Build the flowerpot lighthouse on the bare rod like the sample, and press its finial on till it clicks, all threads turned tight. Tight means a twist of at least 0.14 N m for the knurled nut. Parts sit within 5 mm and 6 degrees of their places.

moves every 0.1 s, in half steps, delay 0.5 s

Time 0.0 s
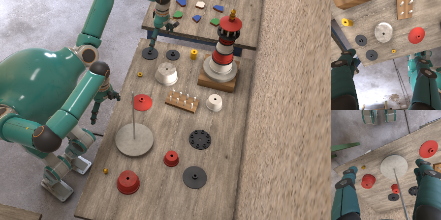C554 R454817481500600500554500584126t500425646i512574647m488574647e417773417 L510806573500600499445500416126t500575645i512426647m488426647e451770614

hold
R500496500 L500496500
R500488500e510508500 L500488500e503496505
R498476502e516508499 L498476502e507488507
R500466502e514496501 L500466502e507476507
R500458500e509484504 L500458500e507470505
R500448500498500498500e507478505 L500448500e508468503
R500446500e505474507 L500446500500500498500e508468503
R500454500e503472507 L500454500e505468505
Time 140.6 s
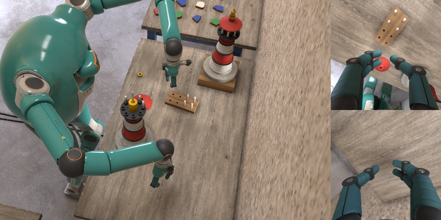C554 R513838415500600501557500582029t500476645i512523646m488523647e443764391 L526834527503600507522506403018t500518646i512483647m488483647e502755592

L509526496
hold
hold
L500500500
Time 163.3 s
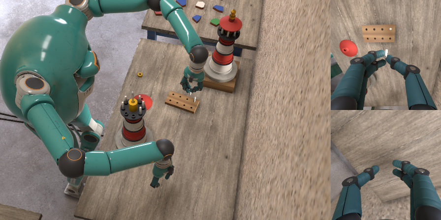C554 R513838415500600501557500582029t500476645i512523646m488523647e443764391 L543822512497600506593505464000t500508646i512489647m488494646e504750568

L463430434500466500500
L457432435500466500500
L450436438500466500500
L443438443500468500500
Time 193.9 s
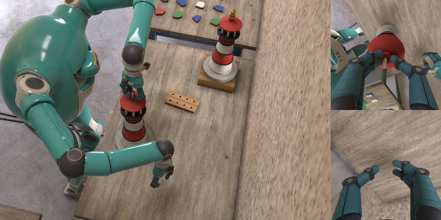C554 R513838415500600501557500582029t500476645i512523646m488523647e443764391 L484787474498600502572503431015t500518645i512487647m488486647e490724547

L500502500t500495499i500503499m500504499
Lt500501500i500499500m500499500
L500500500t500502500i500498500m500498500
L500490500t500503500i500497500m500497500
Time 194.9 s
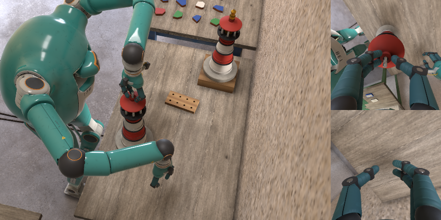C554 R513838415500600501557500582029t500476645i512523646m488523647e443764391 L484785474498600502573503431022t500521646i512483647m488482647e489723548

L514512566
L512518557
L511512541498500498500
L506506521
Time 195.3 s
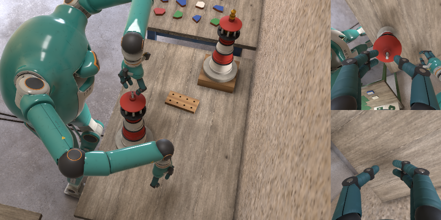C554 R513838415500600501557499582029t500476645i512523646m488523647e443764391 L484774478499600502572502431034t500526646i512475647m488475647e488719552

hold
hold
hold
B496500500
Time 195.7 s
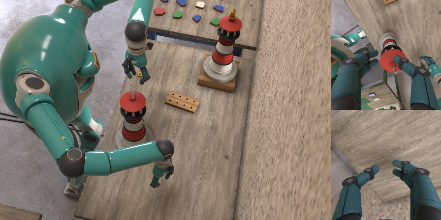C554 R513838415500600501557499582029t500476645i512523646m488523647e443764391 L487777490501600500572499431034t500526646i512475647m488475647e491720565

B484501500
L496498501 B472501500
B468501499
B476501499
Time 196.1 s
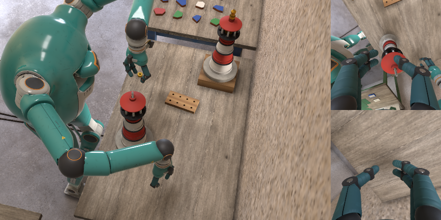C554 R513838415500600501557499582029t500476645i512523646m488523647e443764391 L487777491501600500573499431034t500526646i512475647m488475647e491720566

hold
hold
hold
hold
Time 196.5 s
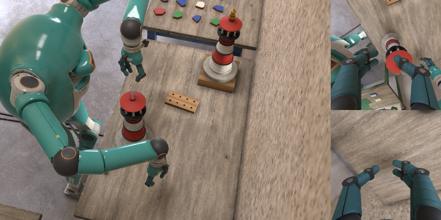C554 R503838418500600501557499582029t500476645i512523646m488523647e434764394 L478777493501600500572499431034t500526646i512475647m488475647e482720569

L492494501500500500500
L496498501
hold
hold
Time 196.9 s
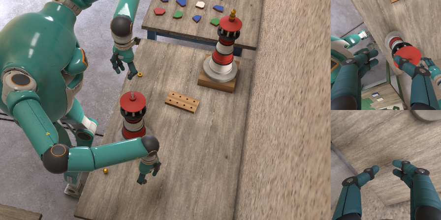C554 R502839418500600501557500582029t500476645i512523646m488523647e432765394 L477777494501600500572500431034t500526646i512475647m488475647e479720569

hold
hold
R478508508500494500500 L505518517500498500500
R454516518500488500500 L514540537500494500500
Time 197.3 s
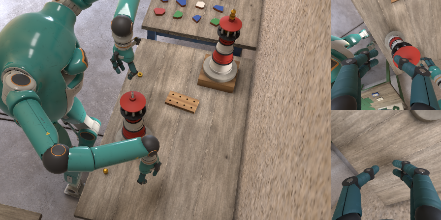C554 R501838418500600501557499582029t500476645i512523646m488523647e432764394 L476777494501600500572500431034t500526646i512475647m488475647e479720569

R430520528500480500500 L523558553500490500500
R414518535500472500500 L531566565500488500500
R403520539500470500500 L536572570500486500500
R401520539502468500500 L540574572500486500500
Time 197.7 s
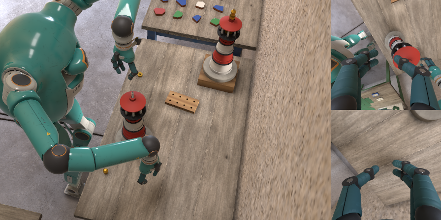C554 R500839419500600501556499583029t500476645i512523646m488523647e430764394 L476778495501600500573500431034t500526646i512475647m488475647e480720570

R404522537502468502500e457490482 L538572572500486500500
R406528538500470502500e466492488 L535572574500486500500
R414540535500470502500 L531574575500486500500
R428552529502472500500 L529574576500486500500
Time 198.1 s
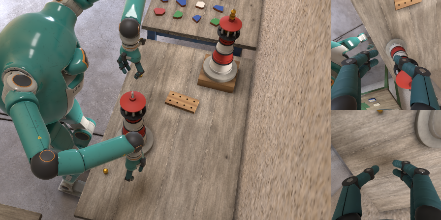C554 R482843426501600500539500592029t500476645i512523646m488523647e420764388 L482792508500600500579500438034t500526646i512475647m488475647e484727584

R452554518502478500500 L523576577500484500500e489530563
R476546508500486500500 L516574578500484498500
R491528503 L508574579500486498500
R498512502500498502500 L502578580502486500500
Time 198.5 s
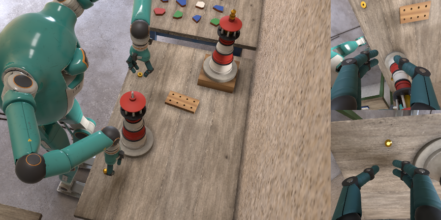C554 R461850433500600500517500599029t500476645i512523646m488523647e412763385 L490808524500600500585499447034t500526646i512475647m488475647e484735598

L496576579502486500500
L490578575500486500500
L483578572500486500500
L477580571500486500500e476528542
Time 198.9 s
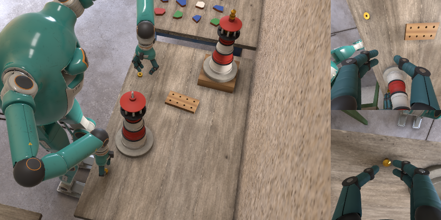C554 R455859436500600501506499600029t500476645i512523646m488523647e411768384 L494825541501600499590499456034t500526646i512475647m488475647e481742612

L472578562500486500500e479526535
L472578554500486500500e482534529
L479564537500490498500e491530517
L488552520e501524504
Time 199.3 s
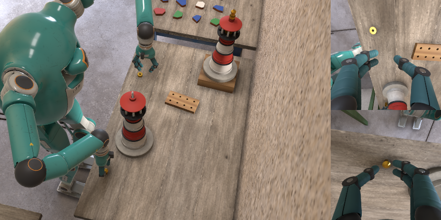C554 R455859436500600500505500600029t500476645i512523646m488523647e411768384 L492842558500600500594500466034t500526646i512475647m488475647e476750624

L495530507500498500500
hold
hold
hold
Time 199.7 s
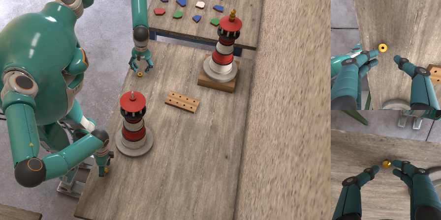C554 R455859436500600500505500600029t500476645i512523646m488523647e411768384 L486858570501600500597499475034t500526646i512475647m488475647e472756630

L500514500t500495500i500505500m500505500
L500526500t500494500m500506500
L500526500t500494500i500505500m500506500
L502520500t500494500i500505500m500506500
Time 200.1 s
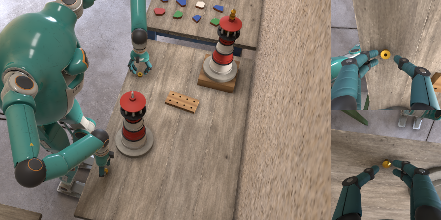C554 R455859436500600500505500600029t500476645i512523646m488523647e411768384 L485862571501600500597499476034t500526646i512475647m488475647e473758630

L500512500t500494500i500505500m500506500
Lt500494500i500505500m500506500
Lt500500499i500502500m500501500
Lt500495498i500503499m500505498
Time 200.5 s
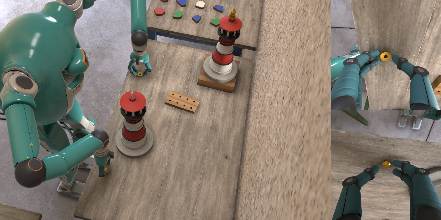C554 R455859436500600500505500600029t500476645i512523646m488523647e411768384 L486866571501600500597499476024t500521646i512479647m488480647e474761629

Lt500490496i500506498m500508497
L500498500t500487495i500508497m500510496
L500490500i500508497
L500478500i500509497
L500462500
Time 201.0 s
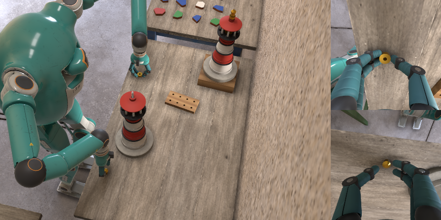C554 R455859436500600500505500600029t500476645i512523646m488523647e411768384 L485867571500600500597499476019t500519646i512482647m488483648e474762629

L502448498
L509438485500494500500e494464499
L513434472502486502500
L520428455500480502500
